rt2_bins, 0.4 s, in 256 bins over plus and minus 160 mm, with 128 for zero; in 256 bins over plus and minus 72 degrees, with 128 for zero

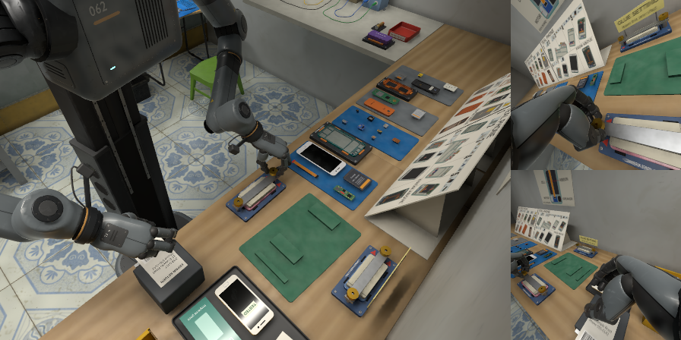R 321 -216 202, -4 58 -82, 100 7 0, 34, tips 17 21 123, 26 72 124, 6 72 125, -13 40 67. L 376 172 63, 3 2 -100, -88 -48 -4, 17, tips 17 -29 123, 25 -63 125, 6 -62 124, -14 -43 56. Base. Camera 682 -430 819, -35 57 -75, 84 54 2

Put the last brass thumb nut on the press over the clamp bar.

0 128 128 128 128 128 128 163 128 128 128 128 128 128 128 128 128 128 128 128 129 130 128 128 128 128 248 128 128 128 128 128 128 128 128 128 128 128 128 128 128 128
